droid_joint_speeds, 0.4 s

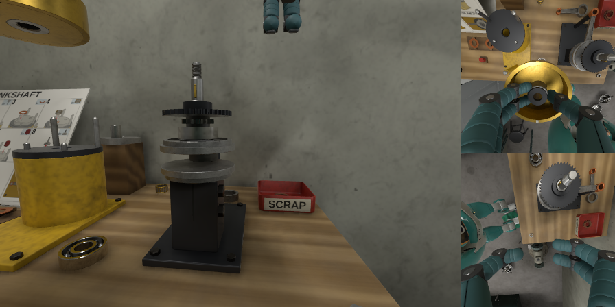R joints 137 60 -70 113 -59 98 -79, 382 -74 267, 1 1 -100, 97 -24 1, 41, tips 0 -29 130, 12 28 131, -12 28 131. L joints 151 75 -91 106 -55 99 -40, 431 181 303, 1 0 -100, -21 -98 0, 22, tips 0 21 144, 12 -18 146, -12 -18 146. Torso joints 386. Base. Head -5 8. Camera 188 -7 171, 99 -9 -14, -9 -100 0

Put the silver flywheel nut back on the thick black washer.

[-0.55, 0.30, 0.09, 0.77, -0.35, -0.27, -0.93, 0.68, 0.000, 0.000, 0.000, 0.000, 0.000, 0.000, 0.000, 0.000, 0.000, 0.02, -0.63, -0.01, -0.33, 0.05, -0.17, 0.24, 0.94, 0.000, 0.000, 0.000, 0.000, 0.000, 0.000, 0.000, 0.000, 0.000, -0.001, 0.000, 0.000, 0.000, 0.00, 0.00]
